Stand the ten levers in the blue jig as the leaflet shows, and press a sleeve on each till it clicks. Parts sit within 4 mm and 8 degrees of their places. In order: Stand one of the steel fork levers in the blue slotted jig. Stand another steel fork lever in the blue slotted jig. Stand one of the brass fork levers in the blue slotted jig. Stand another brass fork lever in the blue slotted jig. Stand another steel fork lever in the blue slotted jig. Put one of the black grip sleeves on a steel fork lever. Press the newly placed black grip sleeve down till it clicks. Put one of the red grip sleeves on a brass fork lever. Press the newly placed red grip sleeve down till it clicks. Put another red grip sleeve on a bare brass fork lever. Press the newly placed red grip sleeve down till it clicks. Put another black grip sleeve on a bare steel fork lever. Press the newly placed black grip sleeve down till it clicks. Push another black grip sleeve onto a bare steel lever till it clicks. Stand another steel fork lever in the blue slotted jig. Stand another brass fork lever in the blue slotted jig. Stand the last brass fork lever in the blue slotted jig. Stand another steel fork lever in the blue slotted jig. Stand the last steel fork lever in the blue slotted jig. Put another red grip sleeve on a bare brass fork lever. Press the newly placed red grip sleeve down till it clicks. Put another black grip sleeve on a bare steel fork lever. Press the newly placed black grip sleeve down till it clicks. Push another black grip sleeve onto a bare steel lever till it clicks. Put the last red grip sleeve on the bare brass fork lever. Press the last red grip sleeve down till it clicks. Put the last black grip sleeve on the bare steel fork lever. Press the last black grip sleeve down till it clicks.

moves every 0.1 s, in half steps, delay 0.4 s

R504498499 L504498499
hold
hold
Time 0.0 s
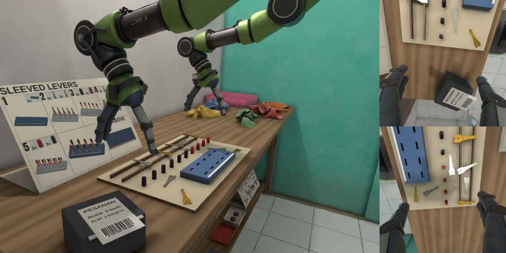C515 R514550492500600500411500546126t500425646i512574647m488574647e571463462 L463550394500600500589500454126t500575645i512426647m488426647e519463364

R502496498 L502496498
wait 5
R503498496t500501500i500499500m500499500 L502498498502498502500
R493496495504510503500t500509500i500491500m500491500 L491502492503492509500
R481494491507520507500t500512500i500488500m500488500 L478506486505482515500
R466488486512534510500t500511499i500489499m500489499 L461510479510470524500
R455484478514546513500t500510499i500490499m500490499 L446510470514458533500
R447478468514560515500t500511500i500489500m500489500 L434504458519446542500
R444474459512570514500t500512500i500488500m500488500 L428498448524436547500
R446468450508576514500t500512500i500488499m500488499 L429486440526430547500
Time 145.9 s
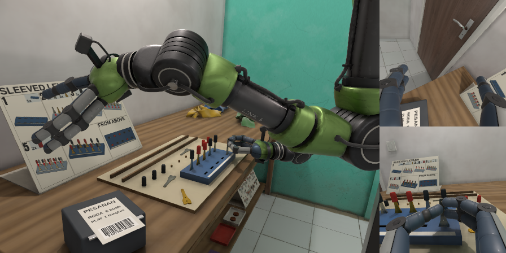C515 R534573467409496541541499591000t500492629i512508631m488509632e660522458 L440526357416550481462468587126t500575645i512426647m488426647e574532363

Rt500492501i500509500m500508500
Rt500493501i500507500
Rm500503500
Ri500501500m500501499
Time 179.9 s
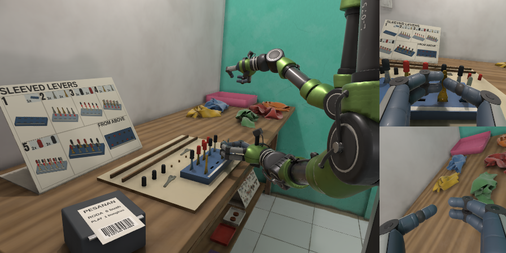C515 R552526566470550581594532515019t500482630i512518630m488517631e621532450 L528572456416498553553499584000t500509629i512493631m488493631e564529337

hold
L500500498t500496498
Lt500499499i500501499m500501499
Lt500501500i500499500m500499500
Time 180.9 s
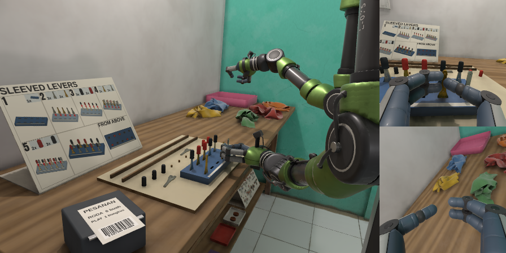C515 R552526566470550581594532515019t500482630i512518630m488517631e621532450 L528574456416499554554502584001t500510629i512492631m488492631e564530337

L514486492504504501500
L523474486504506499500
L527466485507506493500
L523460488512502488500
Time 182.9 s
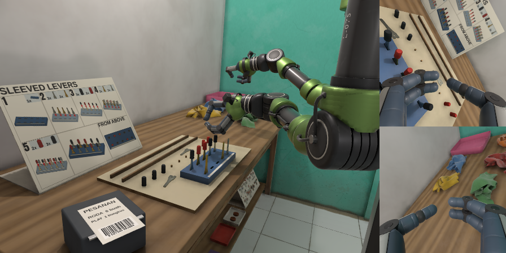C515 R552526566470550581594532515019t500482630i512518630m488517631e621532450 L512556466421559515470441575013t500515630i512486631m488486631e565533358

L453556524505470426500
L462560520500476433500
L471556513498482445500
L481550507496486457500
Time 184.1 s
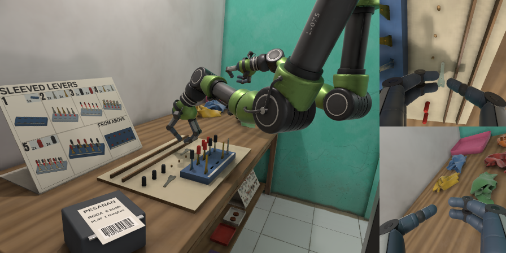C515 R552526566470550581594532515019t500482630i512518630m488517631e621532450 L495577476500600501409500541013t500515630i512486631m488486631e550527391

L500516498
L500534498
L501546496500498500500
L501546496
L503538496
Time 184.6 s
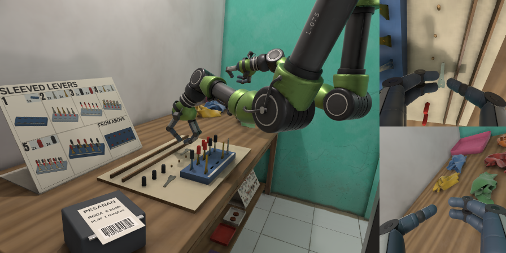C515 R552526566470550581594532515019t500482630i512518630m488517631e621532450 L495577476500600500409500541013t500515630i512486631m488486631e550527392

L502530498
L502520498
L500514498
hold
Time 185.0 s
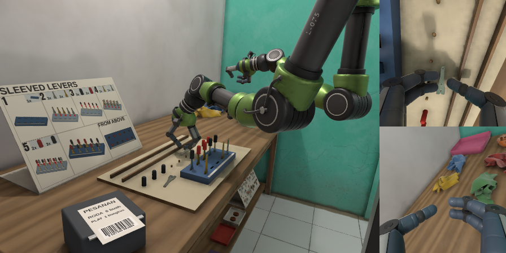C515 R552526566470550581594532515019t500482630i512518630m488517631e621532450 L495584476500600500409500541013t500515630i512486631m488486631e550527392

hold
Lt500501500
hold
hold
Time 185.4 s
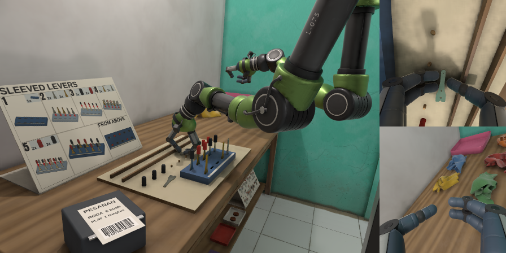C515 R553526566470550581594532515019t500482630i512518630m488517631e621532450 L495588476500600500409500541013t500515630i512486631m488486631e550527392

Lt500496501i500505500m500505500
hold
Lt500496500i500505500m500505500
Lt500495500i500505500m500505500
Lt500495500i500505500m500505500
Lt500495500i500505500m500505500
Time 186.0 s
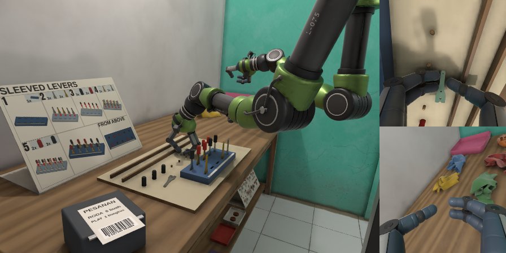C515 R553526566470550581594532515019t500482630i512518630m488517631e621532450 L495588476500600500409500541009t500514629i512488631m488488631e550527392

L502498498t500500499i500500499m500502499
L502492498t500498498i500502498m500503497
L502484498t500496496i500503497m500504496
L500474498t500495497
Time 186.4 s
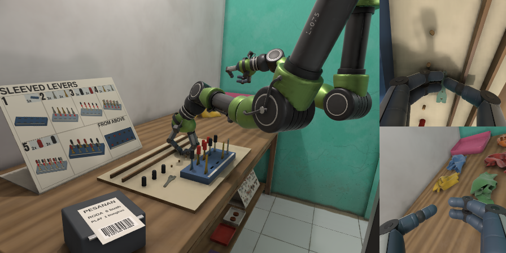C515 R553526566470550581594532515019t500482630i512518630m488517631e621532450 L495588476500600500409500541000t500509630i512493631m488492632e550527392

L500468498m500504498
L500462498
L500462498t500494497
L500464498
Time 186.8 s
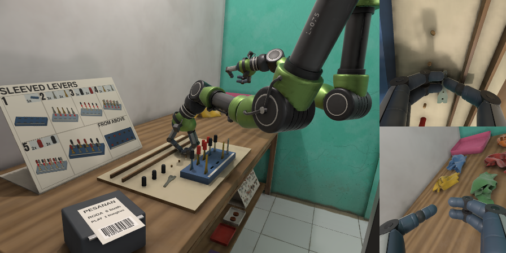C515 R552526566470550581594532515019t500482630i512518630m488517631e621532450 L495587476500600500409500541000t500510629i512493630m488493631e550527392

L500474498
L500482498
hold
hold
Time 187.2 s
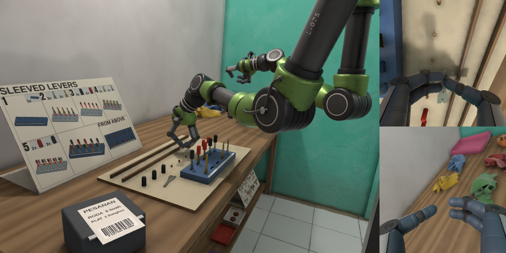C515 R553526566470550581594532515019t500482630i512518630m488517631e621532450 L495581476500600500409500541000t500509629i512493630m488493631e550527391

hold
hold
L503482496503500509500
L505466495505502519500
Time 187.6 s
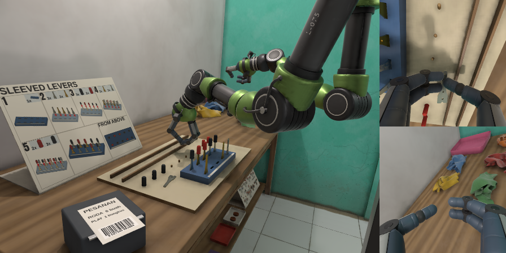C515 R553526566470550581594532515019t500482630i512518630m488517631e621532450 L495579476500600500409500541000t500509629i512493630m488493631e550527391

L512450492508504536500
L517440487507506550500
L522432480507508564500
L527430476507512572500
L532434471504518578500
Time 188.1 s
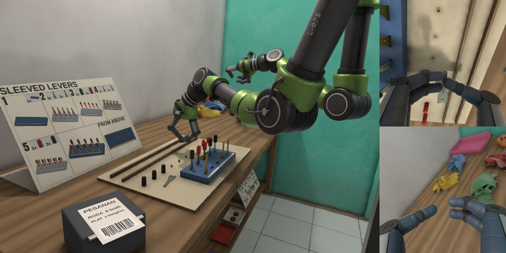C515 R552526566470550581594532515019t500482630i512518630m488517631e621532450 L495575476494600502409494541000t500509629i512493630m488493631e551527390

L534440468502522580500
L537450464496526581500
L540458460492528580500
L542468457488532579500
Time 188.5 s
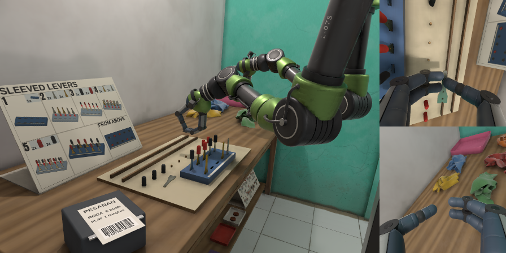C515 R553526566470550581594532515019t500482630i512518630m488517631e621532450 L498565473460591507419461544000t500509629i512493630m488493631e558531381

L543478453484536576500
L545488451481540574500
L546494449475542571500t500494496i500503499m500503499
L546500447471542570500
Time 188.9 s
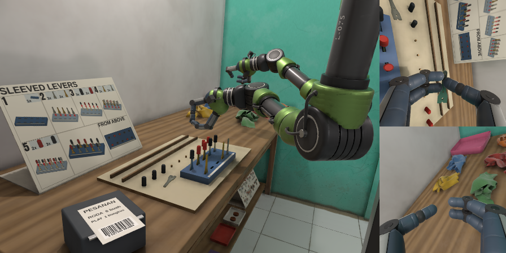C515 R553526566470550581594532515019t500482630i512518630m488517631e621532450 L503556467425565513451433555000t500509629i512493630m488493631e564533366

L546506445467542567500
L549512444466542565500
L549516442463540560500
L547526441459538556500
